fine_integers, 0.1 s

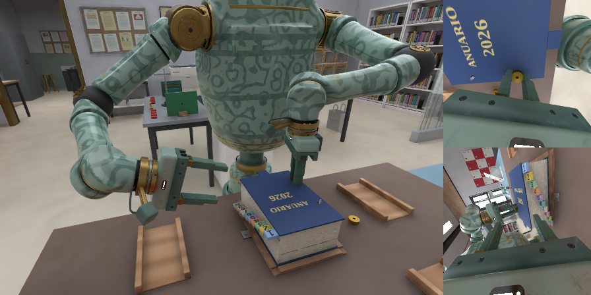R 347 -275 155, 8 95 -31, -2 -31 -95, 65. L 325 -51 104, 0 0 -100, -92 40 0, 22. Base. Camera 713 -401 403, -86 33 -40, 37 93 -3
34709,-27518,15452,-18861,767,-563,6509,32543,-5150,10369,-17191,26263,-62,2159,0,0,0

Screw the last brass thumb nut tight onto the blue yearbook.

34711,-27486,15460,-18864,767,-563,6509,32562,-5174,10431,-19560,24407,-142,3759,-3,5,-1
